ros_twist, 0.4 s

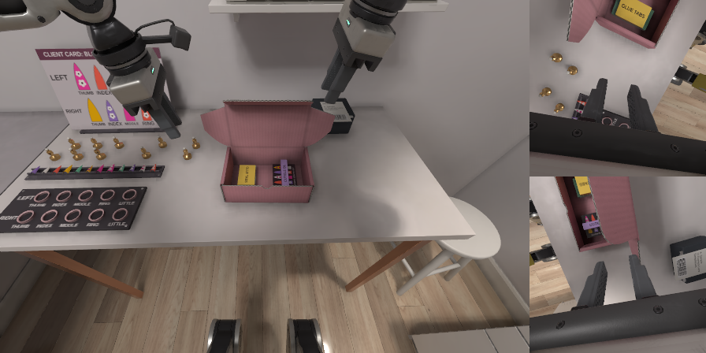R 491 -125 259, 13 19 -97, 99 -1 13, 30. L 455 181 203, 9 -16 -98, -98 -18 -6, 28. Base. Head 0 50. Camera 117 0 450, 64 0 -77, 0 -100 0

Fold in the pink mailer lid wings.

right_twist: {linear: {x: 0.086, y: -0.081, z: -0.122}, angular: {x: 0.28, y: 0.21, z: 0.04}}
right_gripper: {position: 0.030}
left_twist: {linear: {x: 0.166, y: -0.074, z: 0.000}, angular: {x: -0.30, y: 0.05, z: -0.41}}
left_gripper: {position: 0.028}
cmd_vel: {linear: {x: 0.000, y: 0.000}, angular: {z: 0.000}}
head: {pan: 0.00, tilt: 0.00}
